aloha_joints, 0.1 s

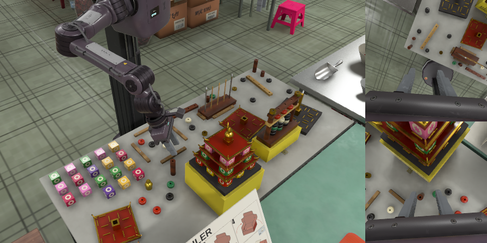R joints 111 80 -122 81 -59 13 -108, 527 -513 1001, 35 15 -92, 39 -92 0, 39. L joints 149 22 -147 87 -68 54 -43, 530 237 1229, 0 0 -100, 0 -100 0, 45. Torso joints 794. Base. Camera 933 -1152 1812, -37 64 -67, 86 50 0
[2.604, 0.382, -2.572, 1.516, -1.189, 0.942, -0.745, 0.41, 1.946, 1.389, -2.122, 1.417, -1.023, 0.229, -1.889, 0.35, 0.794, 0.000, 0.000, 0.000]

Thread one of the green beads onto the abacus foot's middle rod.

[2.605, 0.379, -2.574, 1.513, -1.191, 0.947, -0.748, 0.41, 1.821, 1.368, -2.172, 1.317, -0.813, 0.337, -1.973, 0.35, 0.793, 0.000, 0.000, 0.000]
